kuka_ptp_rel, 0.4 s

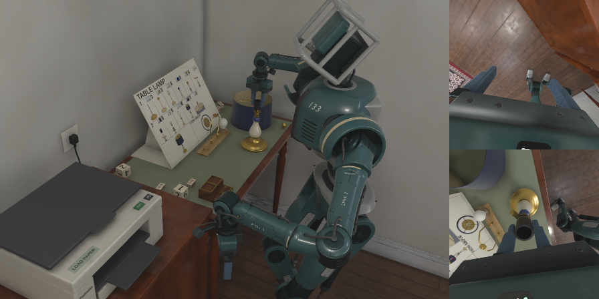R joints 109 132 -106 114 78 -94 113, 149 -578 948, -1 0 -100, -77 64 0, 34. L joints 43 58 -53 107 66 -92 41, 418 302 879, 0 1 -100, 0 -100 -1, 110. Torso joints 433. Base. Camera 586 1262 1885, -13 -83 -54, -99 13 4

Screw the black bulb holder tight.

R: PTP_REL {A1 3.49, A2 0.93, A3 -1.12, A4 0.13, A5 -1.80, A6 -2.04, A7 30.44}
R: GRIP(27.7)
L: PTP_REL {A1 -0.15, A2 -0.02, A3 -0.08, A4 -0.06, A5 -0.14, A6 0.21, A7 -0.02}
SET_torso({t1 1.6})
